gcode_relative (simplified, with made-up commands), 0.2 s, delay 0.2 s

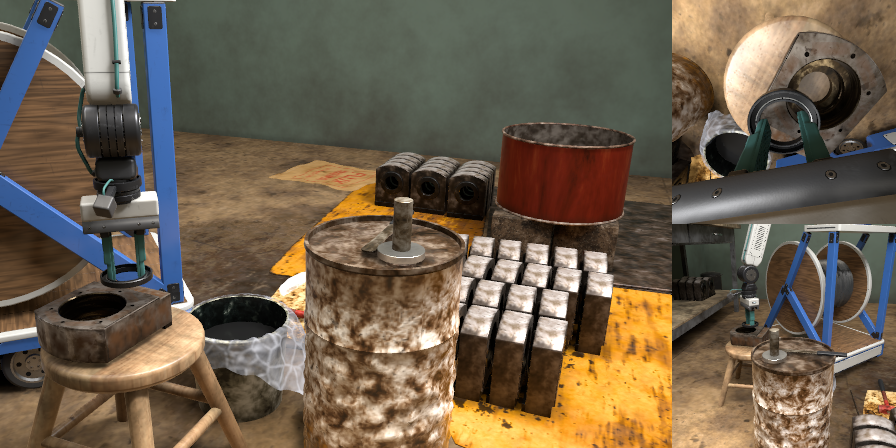R 167 -631 397, 1 0 -100, -99 11 -1, 33. Camera 68 -1653 807, 39 86 -32, 91 -41 2

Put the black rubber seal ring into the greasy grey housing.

G91 G1 X-10.7 Y0.3 Z-12.5 A-0.3 B0.0 C-0.9 S50.3
